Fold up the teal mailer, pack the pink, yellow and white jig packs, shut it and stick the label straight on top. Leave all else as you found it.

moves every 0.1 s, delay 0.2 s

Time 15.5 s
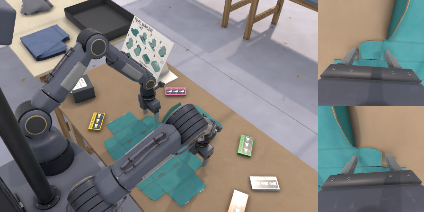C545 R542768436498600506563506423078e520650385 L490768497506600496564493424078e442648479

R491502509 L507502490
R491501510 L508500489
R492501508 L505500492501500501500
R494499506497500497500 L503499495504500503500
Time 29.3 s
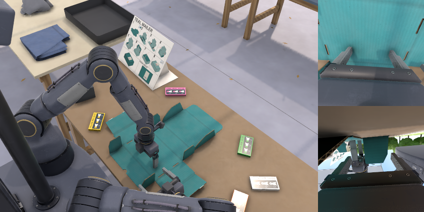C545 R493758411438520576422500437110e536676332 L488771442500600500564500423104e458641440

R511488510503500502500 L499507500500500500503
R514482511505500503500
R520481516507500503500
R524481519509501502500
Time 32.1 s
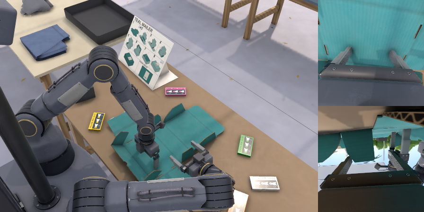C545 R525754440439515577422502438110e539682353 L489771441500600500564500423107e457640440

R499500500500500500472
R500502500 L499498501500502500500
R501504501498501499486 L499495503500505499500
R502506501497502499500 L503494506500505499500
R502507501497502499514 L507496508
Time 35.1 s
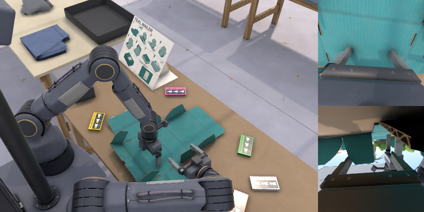C545 R524756439443518580419500442110e539682351 L492771444500600500559500420107e458642443

R498507499
R495499497501500501500
R493493497502500501500
R491491495503500502500
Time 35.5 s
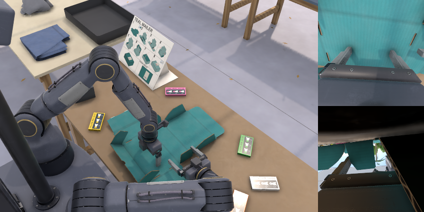C545 R524760439444520581418500443110e539683351 L492771444500600500559500420107e458642443

R490490494503499502500
R490491494503499502500
R492494496
hold
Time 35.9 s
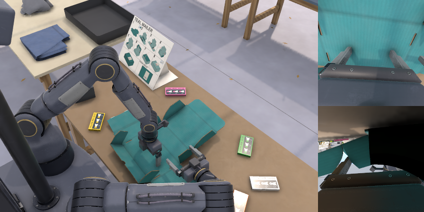C545 R522756437444515582417501444110e539683348 L492771444500600500559500420107e458642443

hold
R497499499
R496498498500499502500
R492493495500499505500
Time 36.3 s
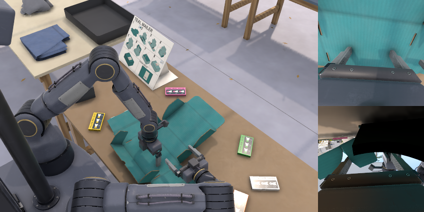C545 R521755437444514582417501444110e539682347 L492771444500600500559500420107e458642443

R487488492500500507500
R483486490499500508500
R482487489499499509500
R482490489498499508500
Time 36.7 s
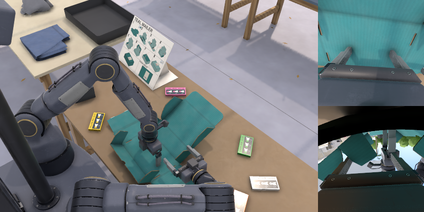C545 R519752435444510582417496444110e539681346 L492771444500600500559500420107e458642443

R482492488496499507500
R487495492
hold
R497500499
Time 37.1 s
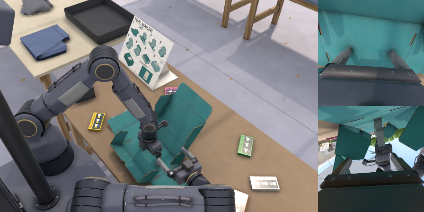C545 R512748430443507582418486444110e538678342 L492771444500600500559500420107e458642443

hold
R496500499499500501500
R489498494498500503500
R482497488496499505500
R478499485496499505500
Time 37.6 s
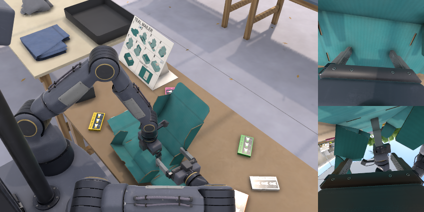C545 R511748430443507582418485444110e538677342 L492771444500600500559500420107e458642443

R478502486
R480505487499500502500
R483508489
R487509492502500497500
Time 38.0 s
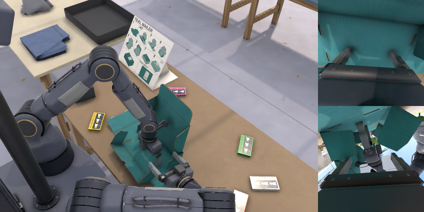C545 R503747424442507581419479445110e537675339 L492771444500600500559500420107e458642443

R492509495504500494500
R499505500503499495500
R506502504500499498484
R509502507500500499500
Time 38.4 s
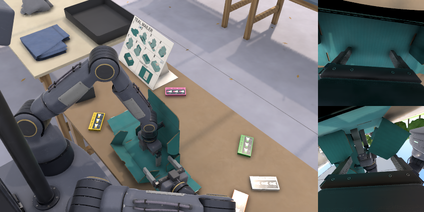C545 R499751422443506582418485444110e537679335 L492771444500600500559500420107e458642443

R511504508500501498472
R512507508500500497500
R511510508501500495472
R507513506503500492500
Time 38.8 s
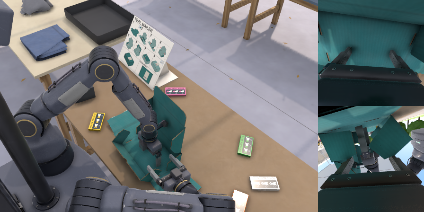C545 R503750424443506582418488444093e537679336 L492771444500600500559500420107e458642443

R505514504504500491497
R504515502502501492500
hold
hold
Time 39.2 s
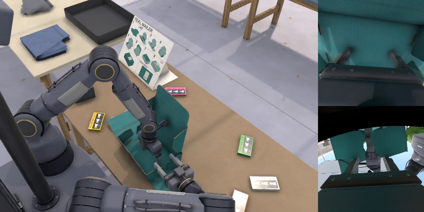C545 R506751426443504582418498443067e538681338 L492771444500600500559500420107e458642443

hold
R499512499 L496486500500501500492
R499511499 L490462500500503500477
L482445500
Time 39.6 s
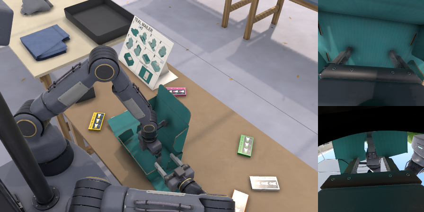C545 R506751426443504582418499443067e538682338 L492771444500600500559500420107e458642443

L472446503500501499471
L465460516499501499500
L462476532498500499500
L462490543497500499500
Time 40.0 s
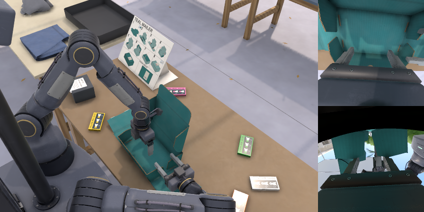C545 R506751427443505582418500443067e538682337 L484751445501600500557499418087e444627443

L463497548497500498500
L464500549497500498500
L466501550497500498500
L471506552496500497500
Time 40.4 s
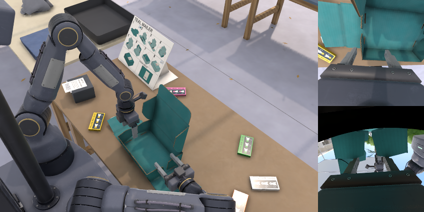C545 R506751427443505582418500443067e538682337 L469747463504600496557495418078e429621456

L478512553495500497500
L484517554494500496500
L489523552494500496500
L494534537494500495500
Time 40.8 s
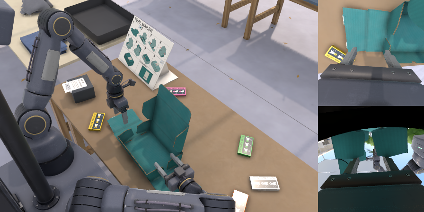C545 R506751427443505582418500443067e538682337 L458750485508599489556487418078e417624473

R499511498498500498500 L499544520494500495500
L504535502495500496500
L507518492496499497500
L510502485496499497500
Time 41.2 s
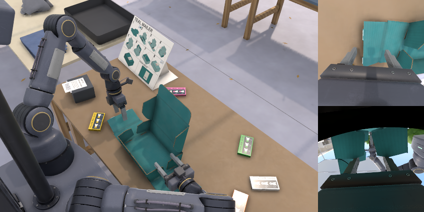C545 R506751427443504582418500443067e538682337 L456765498514597480555476420078e413638490

L511493482496500497500
L510479485496500497500
L509467485496500497500
L513459480
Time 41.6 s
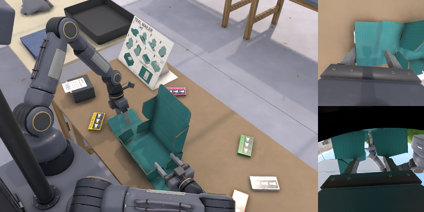C545 R506751427443504582418499443067e538682337 L460765493518595475554469422078e413642493

L517456474
R500511498 L522457467
L525461463
L528471459
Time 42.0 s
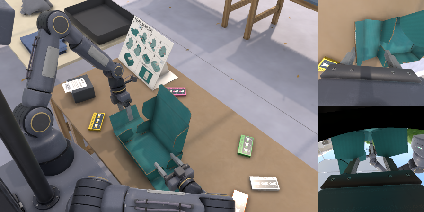C545 R506751427443504582418499443067e538682337 L466748484520594472553466423078e410632486

L526479462500500499490
L504495492504499498500
L478509526508498496484
L464514545511497495500
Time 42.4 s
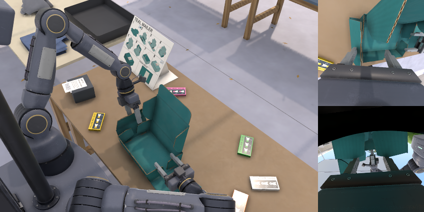C545 R506751427443504582418500443067e538682337 L476738469520594473553466422078e413624475

L461510549513497495500
L464503549513497495500
L465500549513497494500
L470505546509497492500
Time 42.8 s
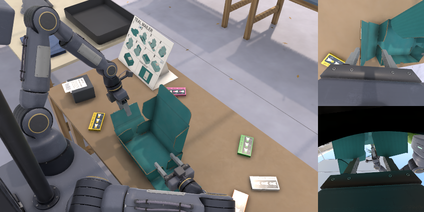C545 R506751427443504582418500443067e538682337 L462742487527596490555476420062e405623476

L475513541505497490500
L483527529500497487500
L492541512496497485500
L505539491490497482500
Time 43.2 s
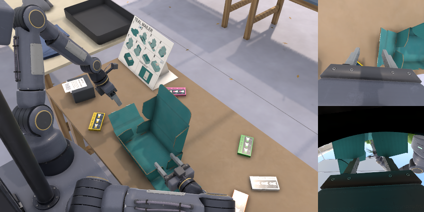C545 R506751427443504582418500443067e538682337 L451746506539592501555478420062e392625482

L520521470484496479500
L530501457480496477500
L533489452477498479500
L534488450477500482500
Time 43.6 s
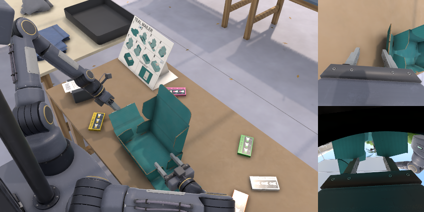C545 R506751427443504582418500443067e538682337 L455758500562578489550450429061e373648499

L534493450479501485500
L530497455486501490500
L526498461495501497500
L522500467505501504500
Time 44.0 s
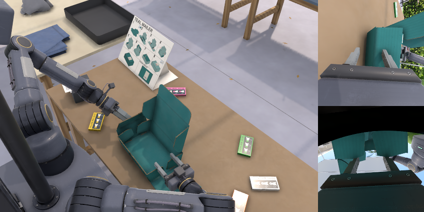C545 R506751427443504582418500443067e538682338 L468754481579554470535421449062e361671505

L518503473512500510500
R500511498498501498478 L514504479519500513500
R500512498 L509506487525500516500e575446493
R500514499497500498469 L504508494528499518496e580446483
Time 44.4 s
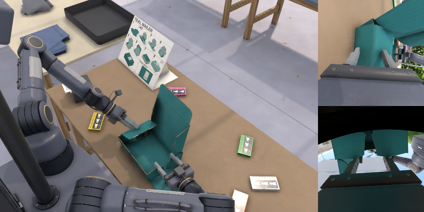C545 R506751427443504582418500443067e538682337 L476754470575562476540428443062e371674509

R500515499 L501510498528499518500
R500515499 L500514501527499517490
R500513499498501498500 L499519503525499515500
L496529506522498514487
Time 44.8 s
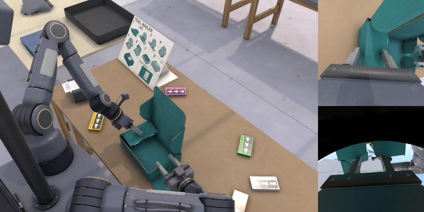C545 R506752427443505582418501443044e538683338 L478756467559581503552465422058e401654503

R501500501499500500500 L501501501499500500500e498501501
L500502501494500499500e488502505
R499500501498500501500 L501503500498500501505
hold
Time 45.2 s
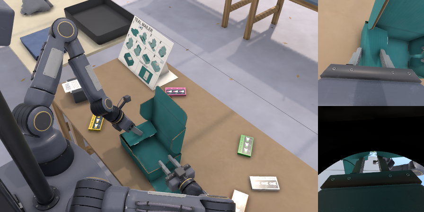C545 R507752428444504582418504443036e538684338 L478754468557581512553474420045e412647497

hold
hold
hold
hold
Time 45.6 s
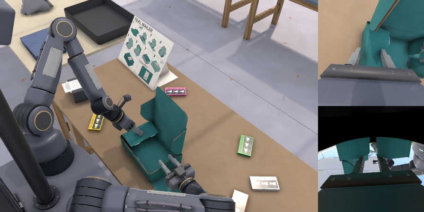C545 R507752428444504583417503444037e538683337 L478754468556582513554476419055e411647497

hold
R499503499499500501504 L499502500490500496460
R500505500499500500495 L499500500480499492495
R500506501500500499500 L498500501476500489500
R501507501501500497492 L499500500477501488500
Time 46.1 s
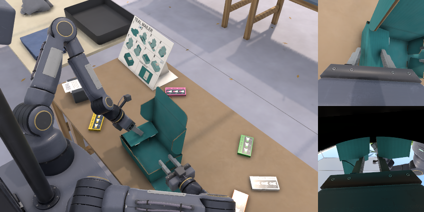C545 R507752428444504583417503444037e538683338 L479754467557581509553471420056e408648499

R501507500500500497500 L498500501477501487506
R500507499499500498500 L499499500480501488517
R500506499499500499500 L499498502488501492500
hold
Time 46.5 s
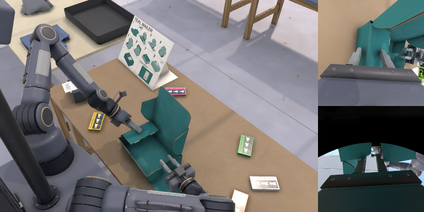C545 R507752428444503583418507444028e538685337 L478754468570569483546438436058e386663508

L500500499499500499500
hold
hold
hold
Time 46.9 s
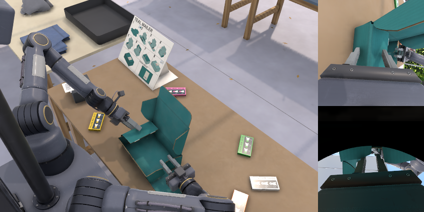C545 R507753428444503583418509444028e538685337 L478754468574562475540429443062e377671509

L499501498506501505500
R500504499 L499503496513501509500
R500499499496500502500 L501503494517500510500
R499493499494499503500 L501503496516499509500e543471489
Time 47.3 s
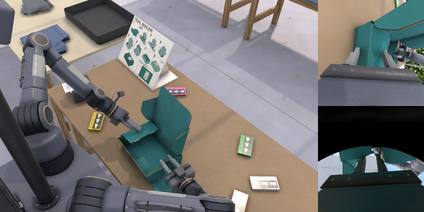C545 R507753429444503583418509444028e538685337 L478754468573564477542431441062e379668509

R497490499493499504500 L500503497510500506500e530483492
R496489499494500504540 L499503499
R494492499496500503540
R494495499498500501540
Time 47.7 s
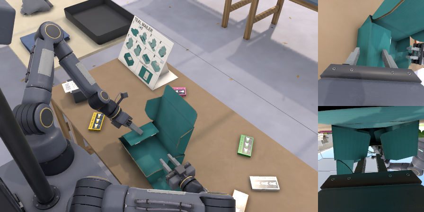C545 R507750428443506582418503443028e538681338 L478755466565575491549449429063e395656505

R496498500500500500538
hold
hold
hold
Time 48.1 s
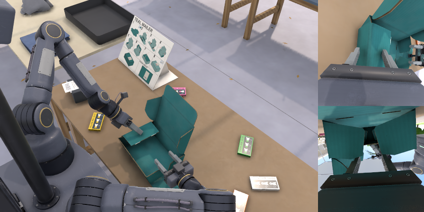C545 R505748428443508582418498443067e537678338 L478755466565576491549450429063e395655505

hold
hold
hold
R499504497500501499504
R498509495501502499500
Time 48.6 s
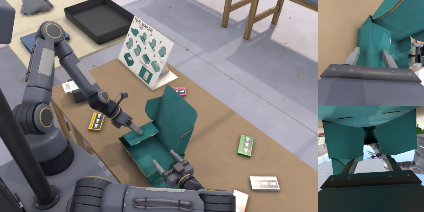C545 R505748428443507582418499443076e537678338 L478755466565576491549450429063e395655505

R498510495501502499495
R498508498501501500485
R498510499
R498512499499500499477
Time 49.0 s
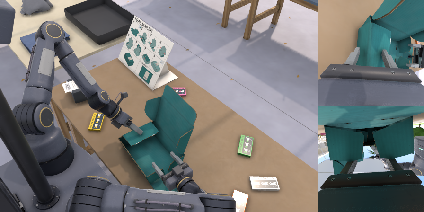C545 R505750427445506583417500445080e538680337 L478755466565576491549450429063e395656505

R498513499498500499500
R499512500499500499484
R498511500
R497511499
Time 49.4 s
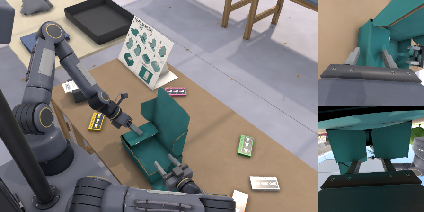C545 R505752427445507583417500445051e538682337 L478755466564576491549450429062e396656505

hold
hold
hold
L501502499506500504495
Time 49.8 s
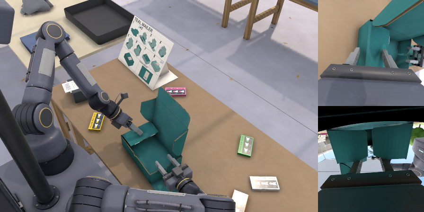C545 R505752428445506583417502445049e538683337 L478755466564576491549450428062e396656505

L502505498512501507490
L502507498516501509500
L500507500516500509500
L500504500511500506500
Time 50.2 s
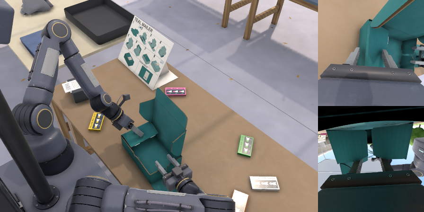C545 R505752428445506583417501445048e538683337 L479757466560580499551461423062e403652503

L500501500504500503500
hold
L499500501
hold
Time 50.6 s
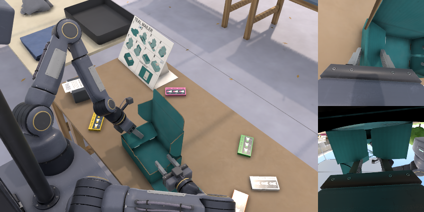C545 R504752428445506583417500445047e538683337 L479758466553584509553475419052e415647497

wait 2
R499509498 L499508501509500505500e521503493
L498515503517500509492
L497518502517500510500
L496516503513500508486
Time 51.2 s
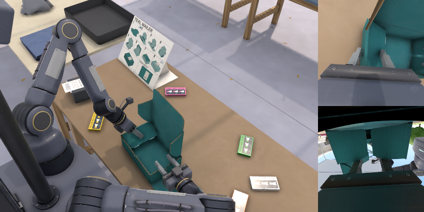C545 R504752428445506583417500445048e538683337 L479759467552585512554479419052e418647496

L496513503508500505500
L497510503504500502486
L497505504
L495502506501500501484
